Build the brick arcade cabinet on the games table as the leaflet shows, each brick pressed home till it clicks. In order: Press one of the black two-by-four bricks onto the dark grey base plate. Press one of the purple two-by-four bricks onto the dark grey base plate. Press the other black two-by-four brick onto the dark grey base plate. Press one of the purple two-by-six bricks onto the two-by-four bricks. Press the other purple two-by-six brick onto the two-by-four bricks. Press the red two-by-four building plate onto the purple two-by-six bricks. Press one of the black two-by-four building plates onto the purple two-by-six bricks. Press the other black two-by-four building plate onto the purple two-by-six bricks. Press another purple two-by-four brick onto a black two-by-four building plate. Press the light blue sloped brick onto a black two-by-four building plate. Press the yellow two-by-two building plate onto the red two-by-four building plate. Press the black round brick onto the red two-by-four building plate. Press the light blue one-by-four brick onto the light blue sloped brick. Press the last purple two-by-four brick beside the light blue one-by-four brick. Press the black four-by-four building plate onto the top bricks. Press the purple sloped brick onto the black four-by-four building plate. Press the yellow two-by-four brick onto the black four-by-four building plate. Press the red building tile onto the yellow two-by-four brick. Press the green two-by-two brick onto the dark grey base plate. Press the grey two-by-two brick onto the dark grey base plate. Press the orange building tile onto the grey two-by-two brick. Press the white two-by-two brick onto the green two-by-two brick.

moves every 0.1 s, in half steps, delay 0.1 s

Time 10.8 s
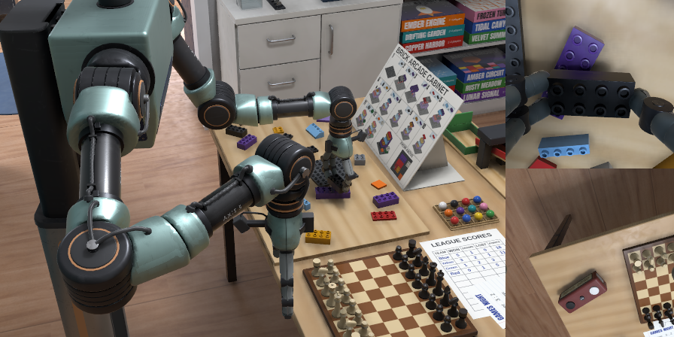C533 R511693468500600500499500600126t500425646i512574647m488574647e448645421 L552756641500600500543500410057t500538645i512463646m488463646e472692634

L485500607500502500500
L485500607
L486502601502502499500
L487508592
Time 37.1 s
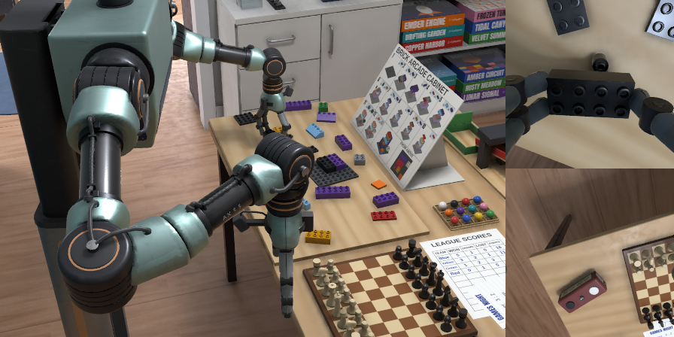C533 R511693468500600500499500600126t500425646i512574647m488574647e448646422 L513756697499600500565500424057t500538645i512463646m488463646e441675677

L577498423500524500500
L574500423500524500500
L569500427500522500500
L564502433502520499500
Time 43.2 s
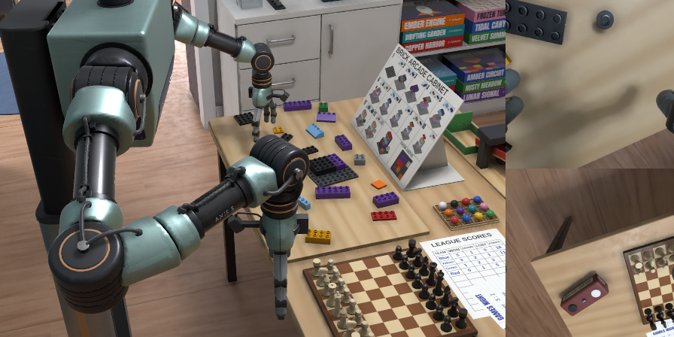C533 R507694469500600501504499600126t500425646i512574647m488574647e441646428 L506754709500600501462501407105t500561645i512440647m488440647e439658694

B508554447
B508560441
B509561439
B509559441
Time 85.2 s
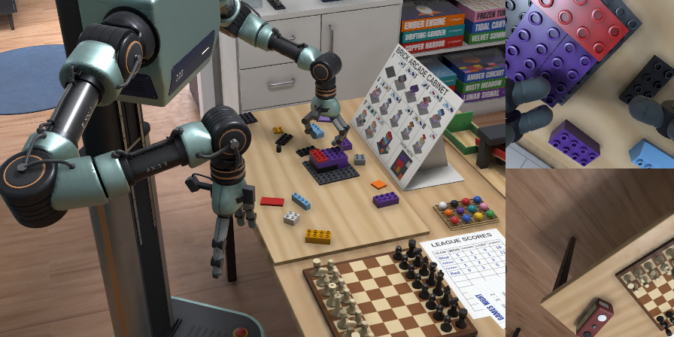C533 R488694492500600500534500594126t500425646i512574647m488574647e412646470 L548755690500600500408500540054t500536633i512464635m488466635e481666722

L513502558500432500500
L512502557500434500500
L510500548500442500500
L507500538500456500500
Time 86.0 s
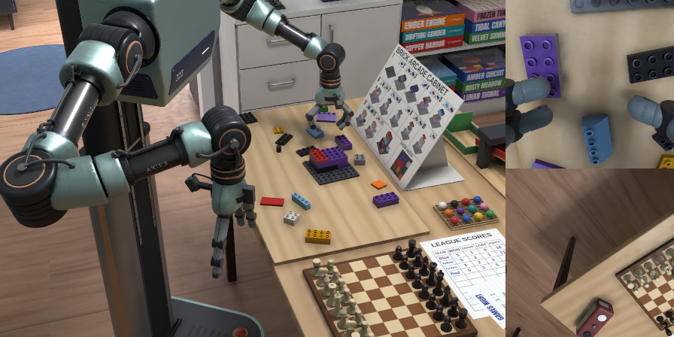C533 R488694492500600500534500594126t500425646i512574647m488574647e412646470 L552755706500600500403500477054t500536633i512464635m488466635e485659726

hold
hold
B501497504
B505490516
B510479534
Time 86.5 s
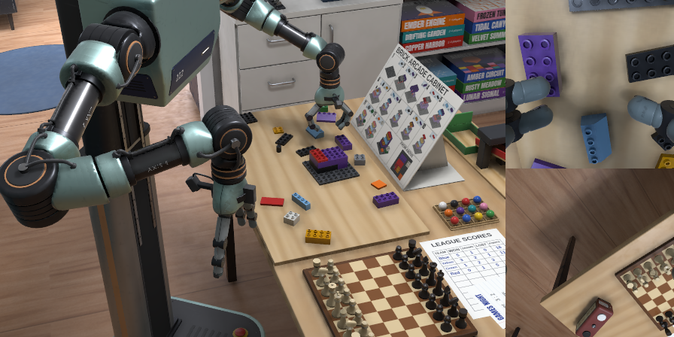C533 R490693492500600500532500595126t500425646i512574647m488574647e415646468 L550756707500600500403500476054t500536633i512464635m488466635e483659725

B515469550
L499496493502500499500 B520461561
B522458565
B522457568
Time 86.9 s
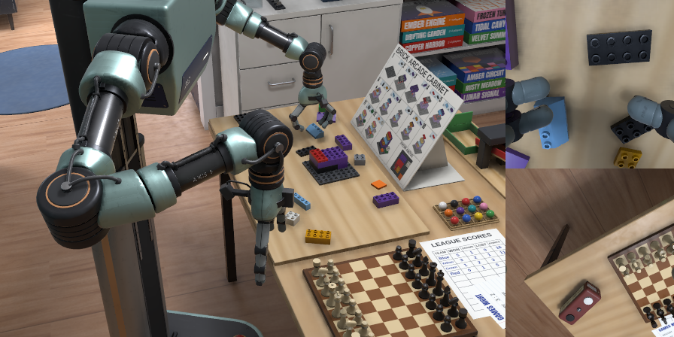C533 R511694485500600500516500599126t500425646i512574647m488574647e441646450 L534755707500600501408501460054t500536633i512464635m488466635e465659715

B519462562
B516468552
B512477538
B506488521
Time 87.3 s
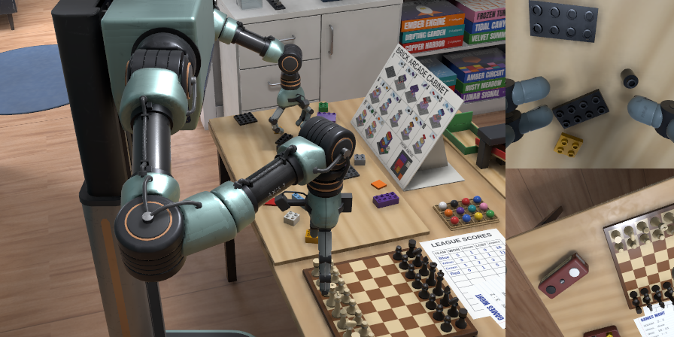C533 R531694482500600500500500600126t500425646i512574647m488574647e467646437 L520755705500600501416501446054t500536633i512464635m488466635e450659702

hold
hold
hold
hold
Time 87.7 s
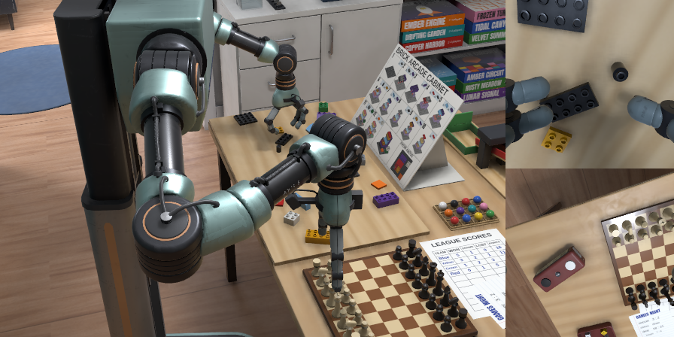C533 R532693484500600500499500600126t500425646i512574647m488574647e469646437 L519756706500600501416500445054t500536633i512464635m488466635e449659702

hold
hold
hold
hold
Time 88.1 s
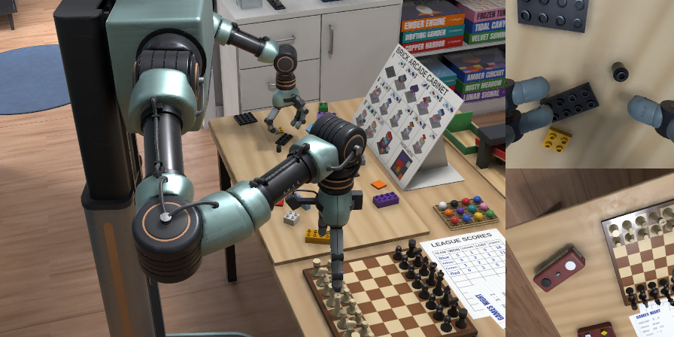C533 R533694483500600500499500600126t500425646i512574647m488574647e469646437 L519755706500600501416500445054t500536633i512464635m488466635e449659702

L497500502500498500500
L498504510500488500500
L498508520500478500500
L496512527500472500500
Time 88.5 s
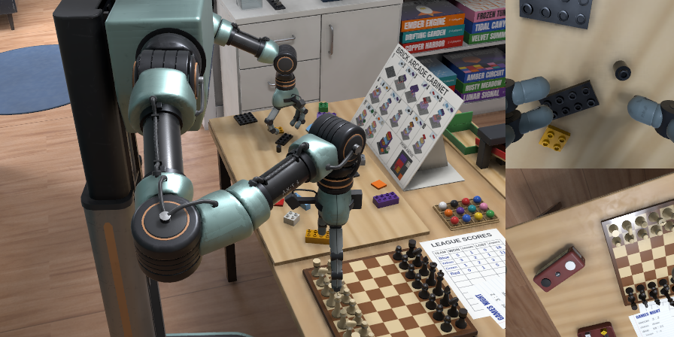C533 R532694483500600500499500600126t500425646i512574647m488574647e469646437 L519757708500600501421500438054t500536633i512464635m488466635e449660701

L495514529500468500500
L497514531499466498500
L495514532499466498500
L494514531500466500500
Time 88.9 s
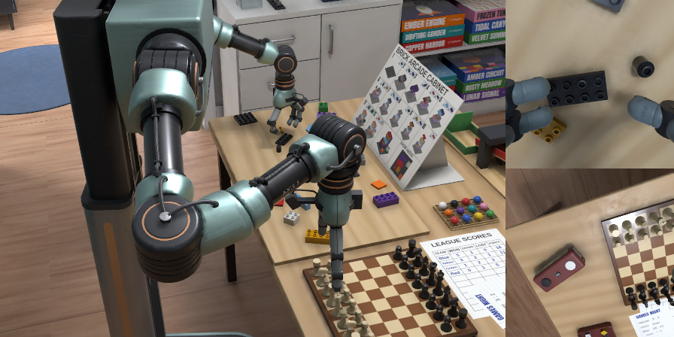C533 R533694483500600500499500600126t500425646i512574647m488574647e469646437 L518760714500600500438500422054t500536633i512464635m488466635e450662700

L497510525500470500500
L498506514502482499500
hold
L497498500
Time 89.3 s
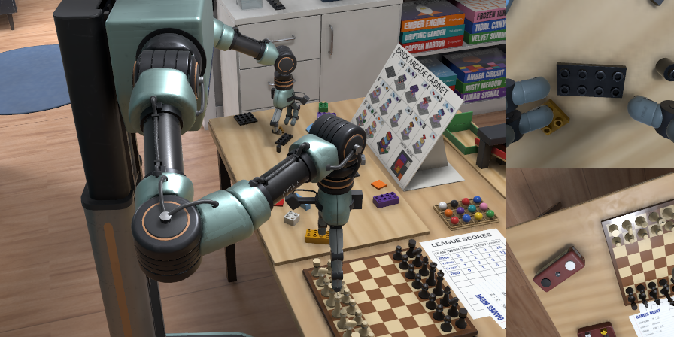C533 R533694483500600500499500600126t500425646i512574647m488574647e469646437 L518762718500600500450500413054t500536633i512464635m488466635e451664699

hold
L497500500
L499516498
L500532500
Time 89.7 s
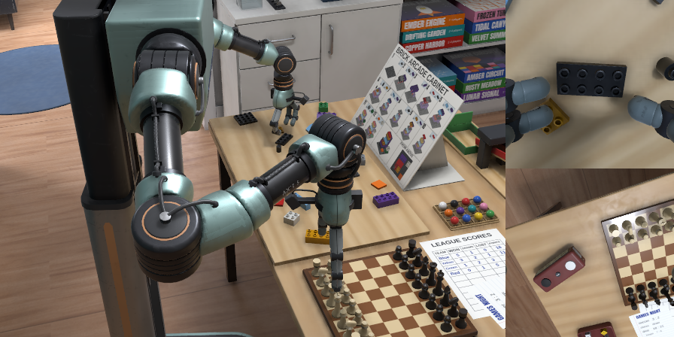C533 R532694483500600500499500600126t500425646i512574647m488574647e469646437 L518763718500600500450500413054t500536633i512464635m488466635e451665698

L498534501501502502500
L497526500
L499514498500500500500
hold
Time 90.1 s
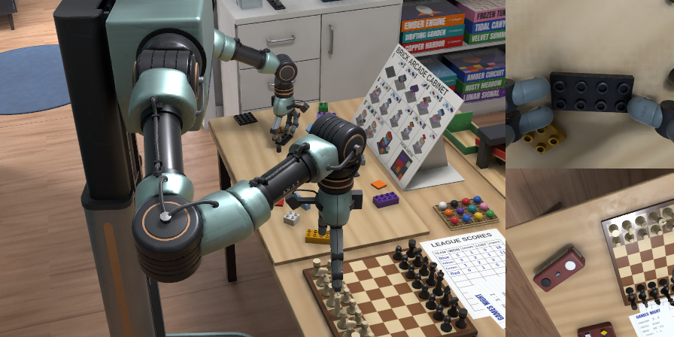C533 R533694483500600500499500600126t500425646i512574647m488574647e469646437 L518769718500600500449500414054t500536633i512464635m488466635e453671694

hold
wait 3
L500496500
hold
hold
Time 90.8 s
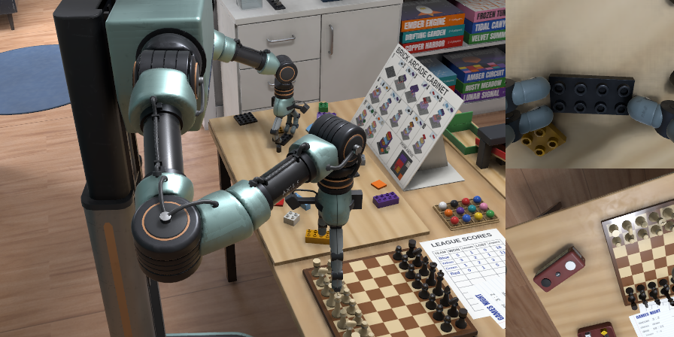C533 R533694483500600500499500600126t500425646i512574647m488574647e469646437 L518769718500600500449500414054t500536633i512464635m488466635e453671694

hold
L497502500t500495497i500505496m500504496
L497506500
L499506498t500496497i500505497m500504497
L499504498t500501501i500504499m500499500
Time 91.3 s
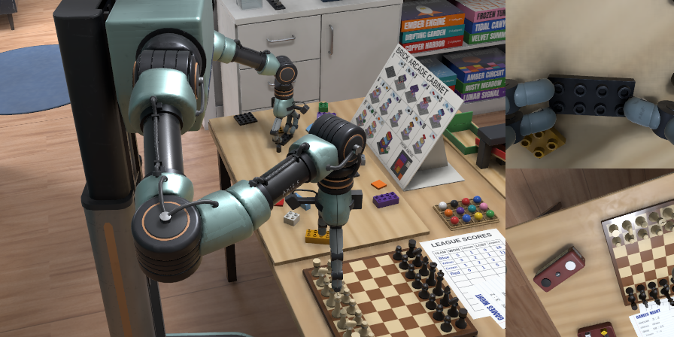C533 R532694483500600500499500600126t500425646i512574647m488574647e469646437 L518770718500600500449500414047t500533631i512468631m488468631e453672694

Lt500501502i500501500m500501500
Lt500498502i500502500m500502500
hold
Lt500497499i500503498m500503498
L497494500
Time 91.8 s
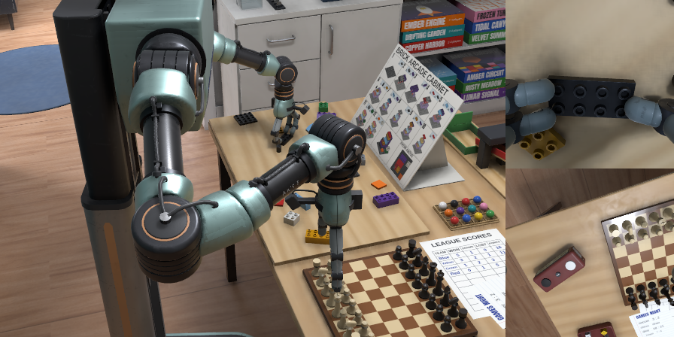C533 R532694483500600500499500600126t500425646i512574647m488574647e469646437 L518770718500600500449500414048t500534632i512468632m488468632e453672693

L499486498
L500478500m500502499
L498474501500498500500
L501472494
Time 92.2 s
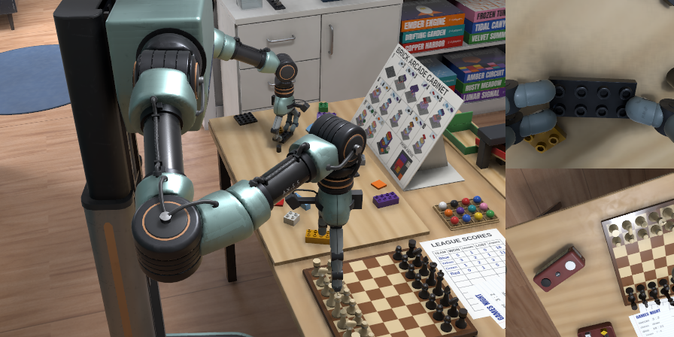C533 R533694483500600500499500600126t500425646i512574647m488574647e469646437 L518766718500600500450500414048t500534632i512469630m488469630e452669696

L507468487500494500500
L520464471500482500500
L533464455500470500500
L547468437500458500500
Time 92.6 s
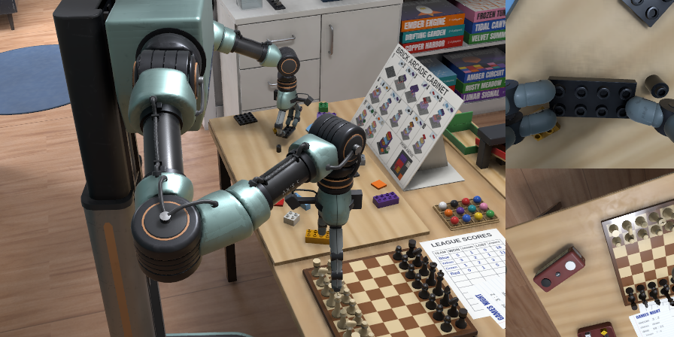C533 R532694483500600500499500600126t500425646i512574647m488574647e469646437 L522760712500600500461500408048t500534632i512469630m488469630e452666698

L557472421500450500500t500495498
L562474414500446500500
L564476413500446500500
L562480414500446500500
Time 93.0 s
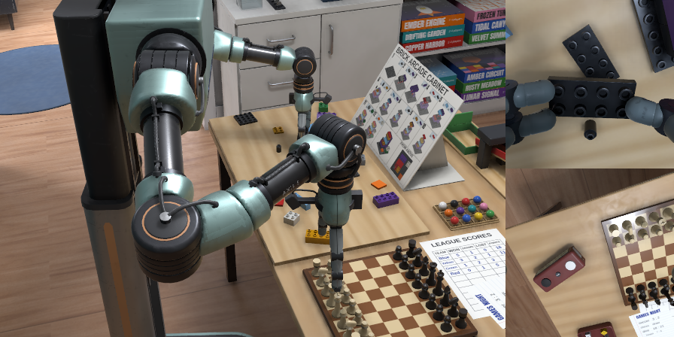C533 R533694483500600500499500600126t500425646i512574647m488574647e469646437 L535754695500600500497500400048t500534632i512469630m488468630e458677689

L562482414500446500500
L557488421500450500500
L550496432500458500500
L534508453500472500500
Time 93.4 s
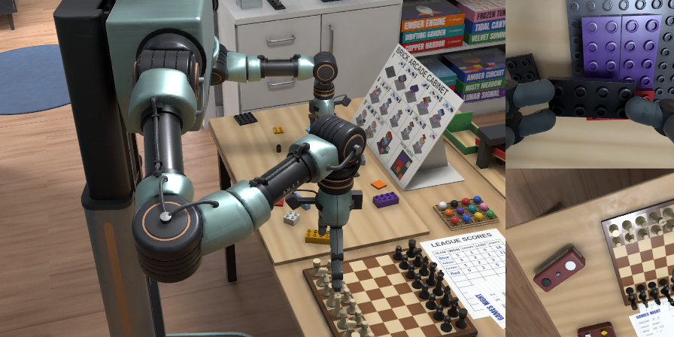C533 R533694483500600500499500600126t500425646i512574647m488574647e469646437 L548752679499600500533500406048t500534632i512468630m488468630e469689675

L520516471500486500500
L509514485
hold
L498498501500500497500
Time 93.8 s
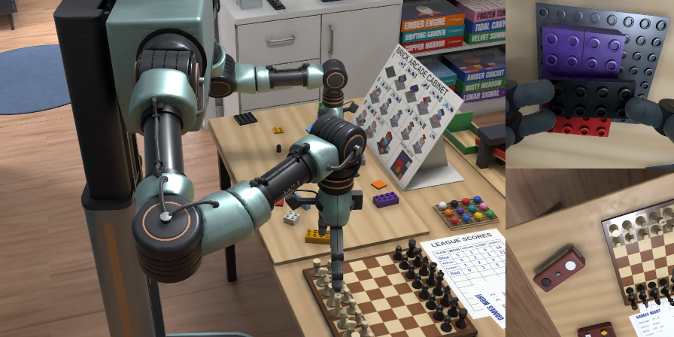C533 R533694483500600500499500600126t500425646i512574647m488574647e469646437 L551755675499600500539500408048t500534632i512468630m488468630e472691669

hold
hold
L495500504500502500500
L492500509498506501500
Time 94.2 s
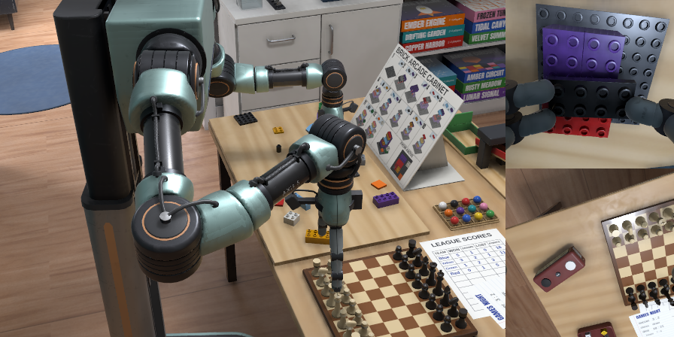C533 R533694483500600500499500600126t500425646i512574647m488574647e469646437 L550755675500600500538500408048t500534632i512468630m488468630e471691670

L492498512497508500500
L493498511
L495500507499504498500
L497498502
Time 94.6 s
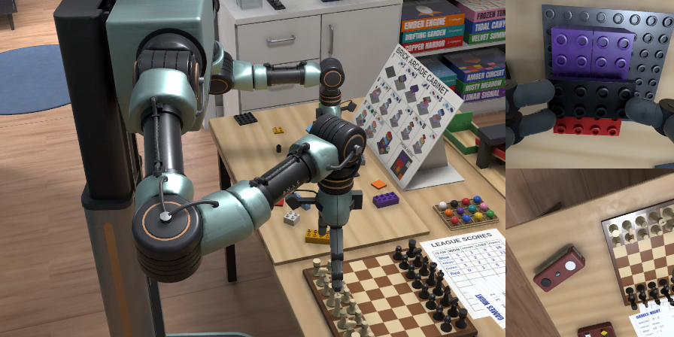C533 R533694483500600500499500600126t500425646i512574647m488574647e469646437 L549755677500600499535499406048t500534632i512468630m488468630e470690672

hold
hold
L500506500
L500512500
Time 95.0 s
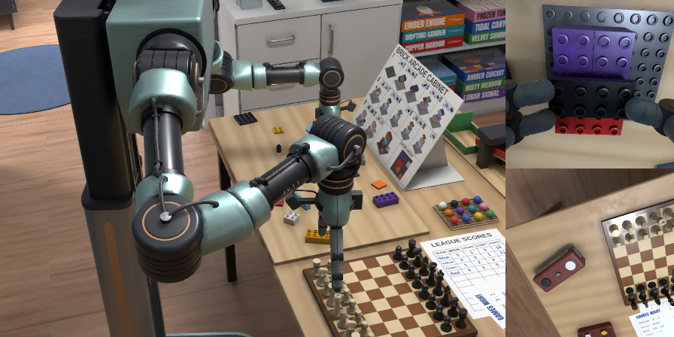C533 R533694483500600500499500600126t500425646i512574647m488574647e469646437 L549755677500600499534499406048t500534632i512468630m488468630e470690672

L499510498
L497508500
L497506500
L497508500
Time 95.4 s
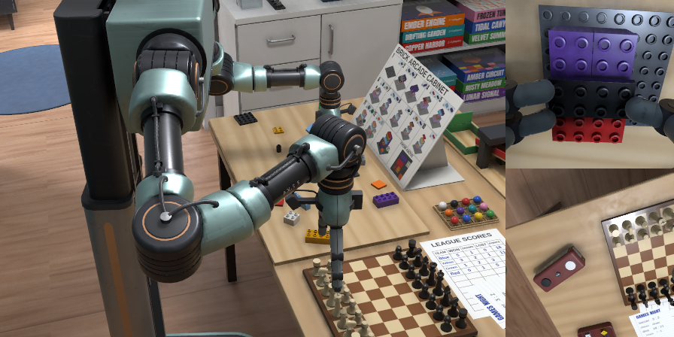C533 R533694483500600500499500600126t500425646i512574647m488574647e469646437 L549757677500600499534499406048t500534632i512468630m488468630e470691671

L497512500
L497518500
L497528500
L497536502
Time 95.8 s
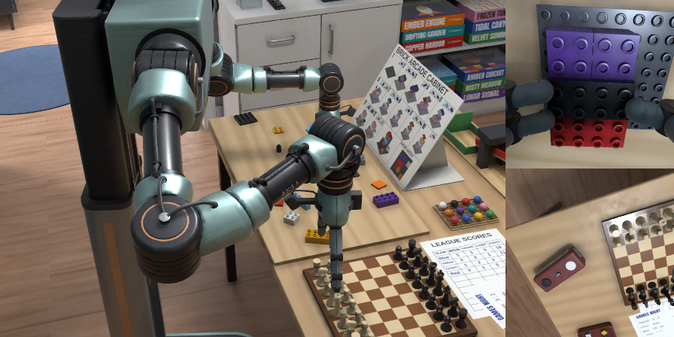C533 R532694483500600500499500600126t500425646i512574647m488574647e469646437 L549759676501600499534499406049t500534630i512468630m488468630e471691670

L497534502502500503500
L497532502507500505500
L497530502507498505500
L497526502504498505500
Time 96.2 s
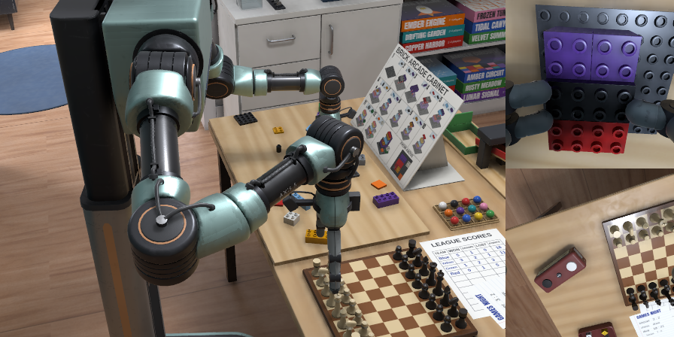C533 R532694482500600500499500600126t500425646i512574647m488574647e469647437 L549760676500600503534503406050t500533628i512467629m488466629e472692668

L495512504497500502500
L495496504492500499500
L495494504492500499500
hold
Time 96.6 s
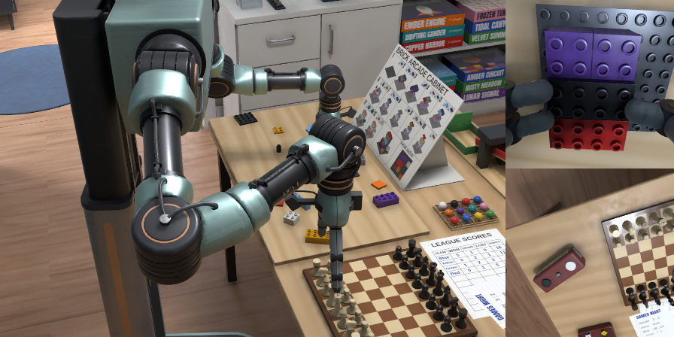C533 R533694483500600500499500600126t500425646i512574647m488574647e469646437 L549759676500600499534499406049t500534631i512468630m488468630e470691670

hold
hold
hold
hold
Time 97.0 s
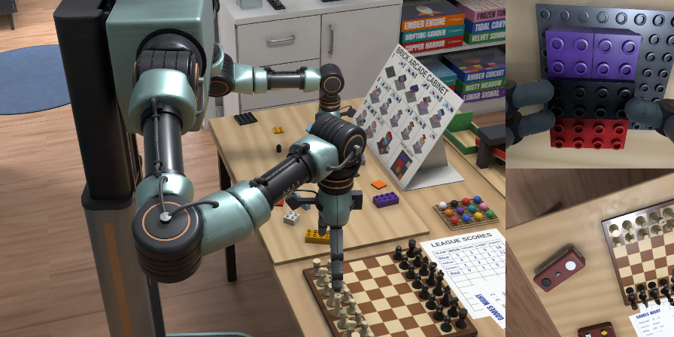C533 R533694483500600500499500600126t500425646i512574647m488574647e469646437 L549759676500600499534499406048t500534631i512468630m488468630e470691670

L498500501
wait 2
Lt500498499i500502500m500502500
L497498502t500500499i500501500m500501500
L497496502t500501501i500498502m500498502
L498494501t500502503i500497503m500497503
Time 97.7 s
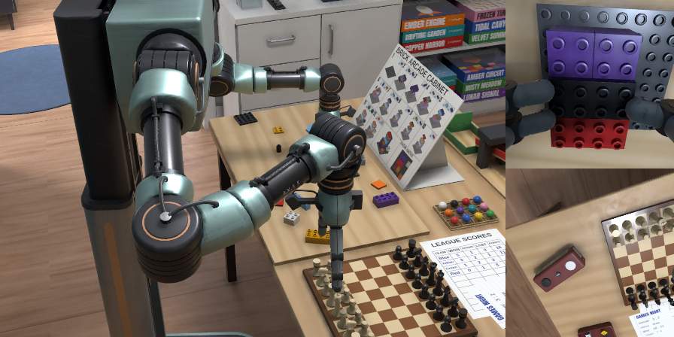C533 R533694483500600500499500600126t500425646i512574647m488574647e469646437 L549759677500600499534499406049t500534631i512468631m488468631e470691670

L498492501
L498490501t500500501i500498503m500498503
L498482501
L495474504500504500500t500500499i500500501m500500501
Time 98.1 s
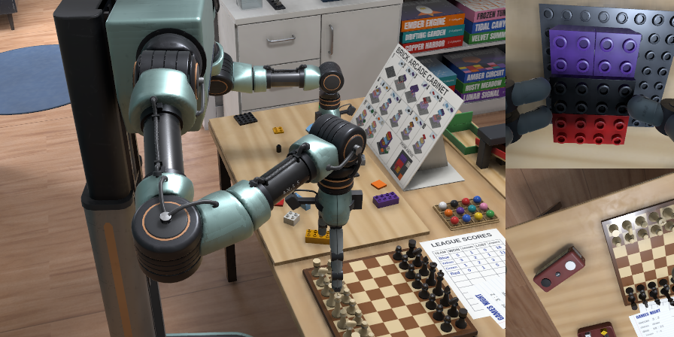C533 R533694483500600500499500600126t500425646i512574647m488574647e469646437 L549757677500600499534499406053t500535633i512465634m488465635e470690671

L487476518500526500500
L478484533500552500500t500501500
L476494540499568498500
L474502541499574498500
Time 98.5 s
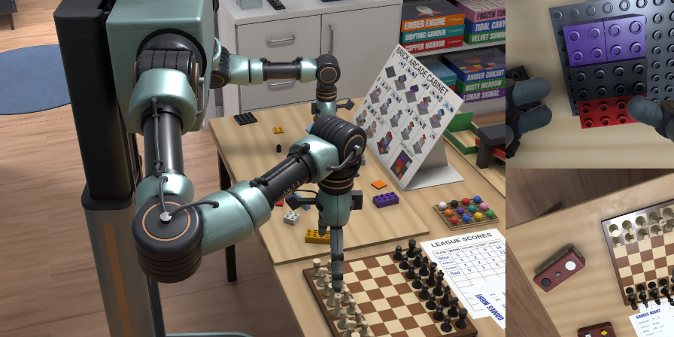C533 R533694483500600500499500600126t500425646i512574647m488574647e469646437 L546753682500600499503499400054t500536633i512465635m488465635e467687678

L473506542502576499500
L473506540502576499500
L474508538500576500500
L474510538500576500500
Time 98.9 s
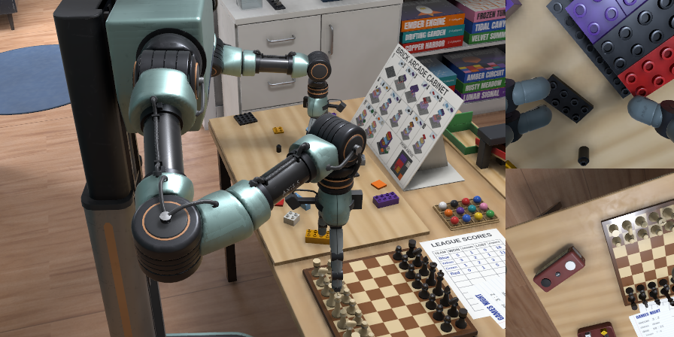C533 R533694483500600500499500600126t500425646i512574647m488574647e469646437 L540755691500600499450499414054t500536633i512465635m488465635e462682684

L474516538502576499500
L476520534502572499500
L482524525500552500500
L487526518500532500500
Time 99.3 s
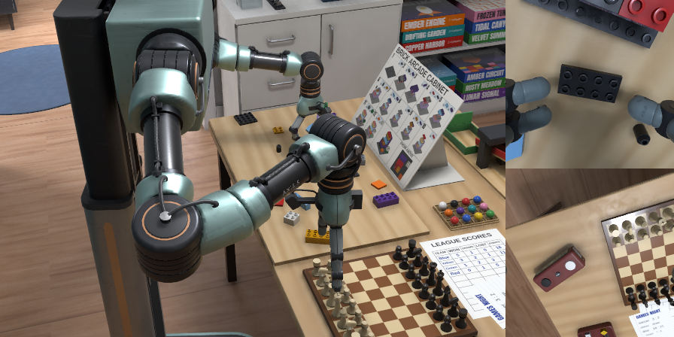C533 R532694483500600500499500600126t500425646i512574647m488574647e469646437 L536759698500600500415500447054t500536633i512465635m488465635e460679687

L493516508500514500500
L497504502
hold
hold
hold
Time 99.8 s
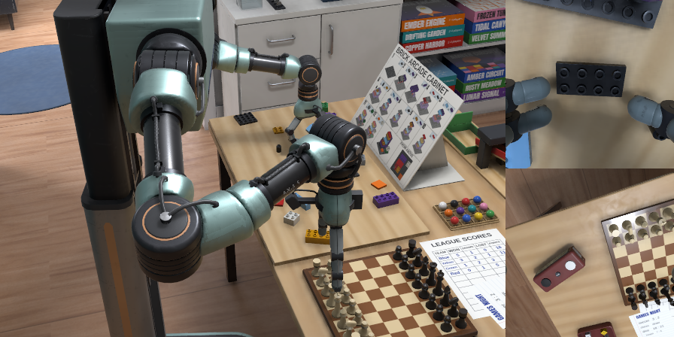C533 R533694483500600500499500600126t500425646i512574647m488574647e469646437 L535762699500600500412500452054t500536633i512465635m488465635e460680686

hold
hold
L500498497
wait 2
L498498501
hold
L498508501502502499500
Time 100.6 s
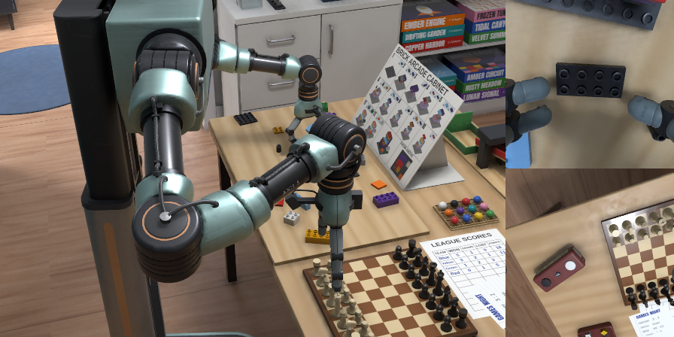C533 R533694483500600500499500600126t500425646i512574647m488574647e469646437 L535761699500600500412500452054t500536633i512465635m488465635e460680686

L497526500
L499536498
L500530500
L499520498
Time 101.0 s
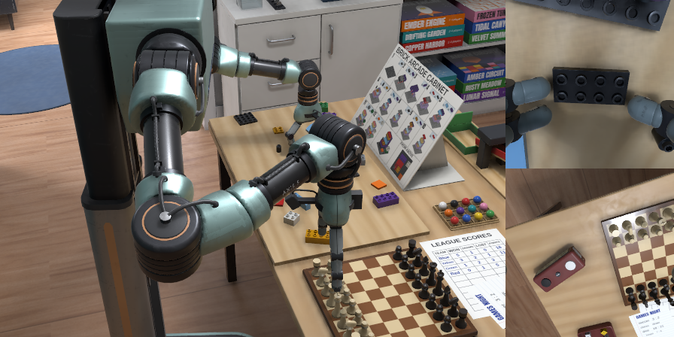C533 R532694483500600500499500600126t500425646i512574647m488574647e469646437 L535767699500600500412500453054t500536633i512465635m488465635e462683683

L497508500
hold
hold
hold
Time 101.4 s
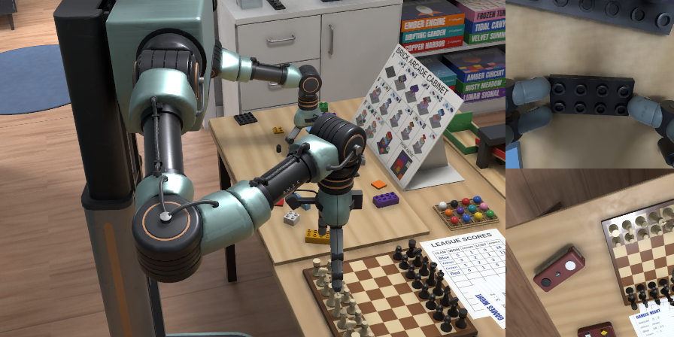C533 R533694483500600500499500600126t500425646i512574647m488574647e469646437 L535769699500600500412500453054t500536633i512465635m488465635e462684682

L500502500t500495496i500505496m500505496
L500504500
L498506501i500505497m500505497
L498504501t500499500i500499500m500499500
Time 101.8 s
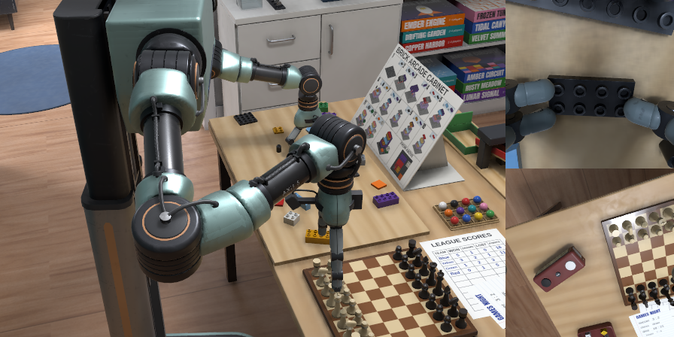C533 R533694483500600500499500600126t500425646i512574647m488574647e469646437 L535770699500600500412500453047t500533630i512468631m488468631e462684682

Lt500500502i500501500m500501500
L497502500t500498502
Li500502500m500502500
L497500500t500497499i500503499m500503499
L497494500
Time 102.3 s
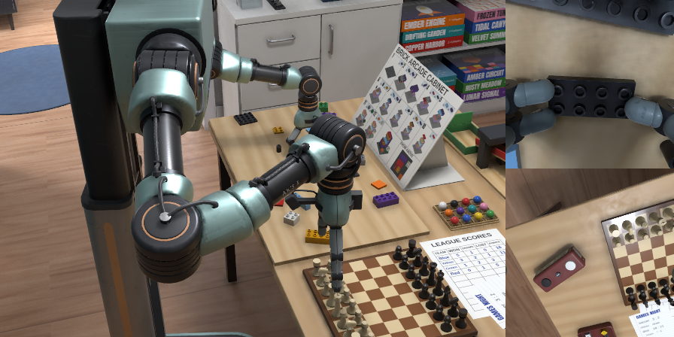C533 R532694483500600500499500600126t500425646i512574647m488574647e469646437 L535770699500600501412500453048t500534632i512468631m488468632e462684682

L497486500
L498478501
L498474501
L500468500
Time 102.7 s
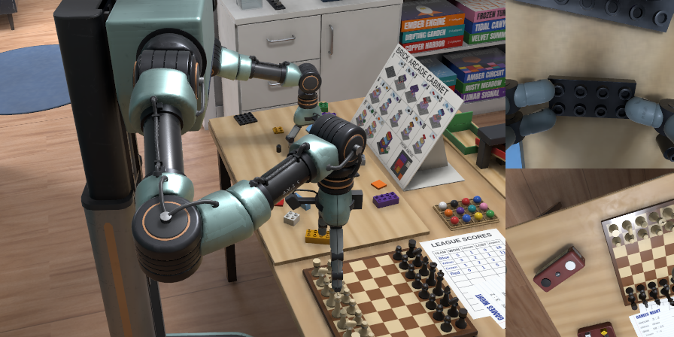C533 R533694483500600500499500600126t500425646i512574647m488574647e469646437 L535766699500600501412500453048t500534632i512468631m488468631e461682684

L500464497499496498500
L507456492499478498500
L514450486498458501500
L525452477498438501500
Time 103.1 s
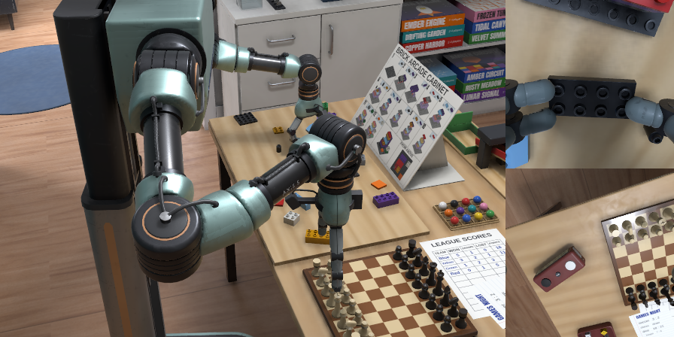C533 R532694483500600500499500600126t500425646i512574647m488574647e469646437 L537758698500600500420500440048t500534632i512469631m488468631e460679687

L533462468500426500500
L538474462500422500500
L540484460500422500500
L541488462500420500500
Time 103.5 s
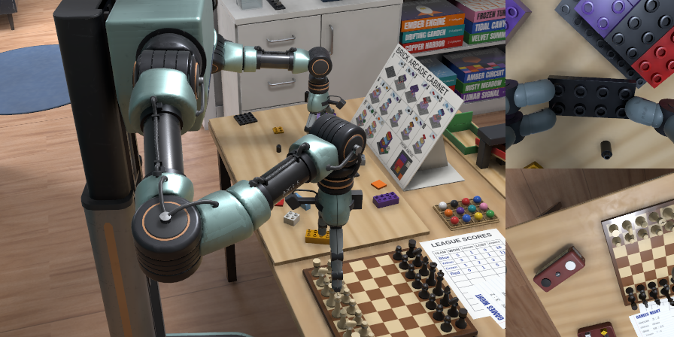C533 R533694483500600500499500600126t500425646i512574647m488574647e469646437 L545752690500600500462500407048t500534632i512469631m488468631e466683683

L543492461500420500500
L540498460500422500500
L540504460500424500500t500496498i500502499m500502499
L532514469500442500500
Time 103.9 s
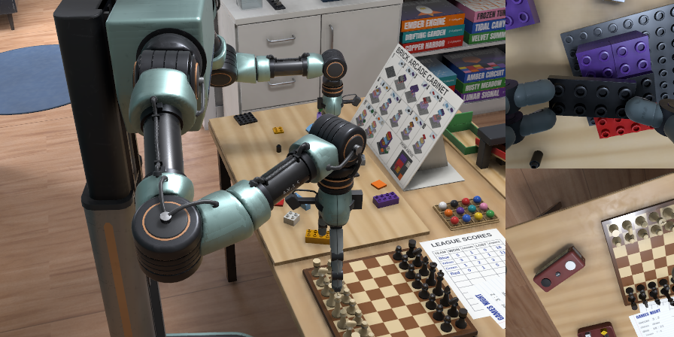C533 R533694483500600500499500600126t500425646i512574647m488574647e469646437 L554752682500600500519500402048t500534632i512468631m488468631e475688674

L519520479502466499500
L510514490
L502504496500496500500
hold
